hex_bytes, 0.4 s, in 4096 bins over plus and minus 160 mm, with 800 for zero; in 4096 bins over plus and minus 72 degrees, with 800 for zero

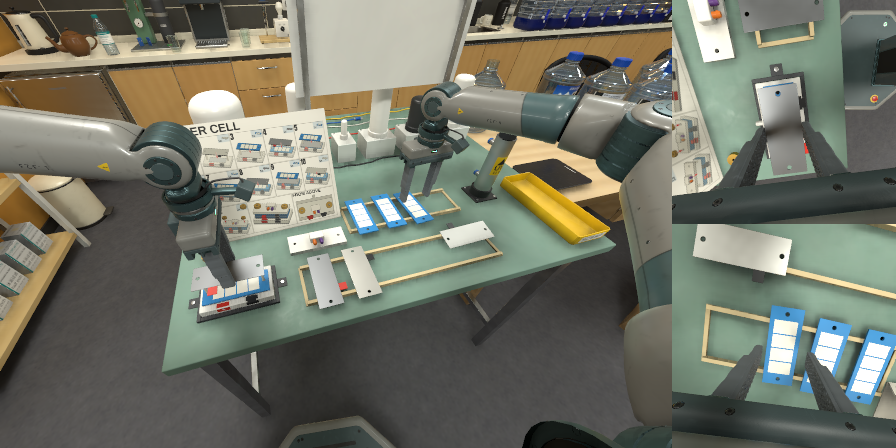R 230 473 588, -1 100 0, -94 -1 -34, 66. L -221 439 304, 0 100 0, 27 0 -96, 55. Base. Camera 1334, 0 71 70, 100 0 0

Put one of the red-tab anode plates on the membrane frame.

8008008008008008007C28027F88718068027F9A8E800800800
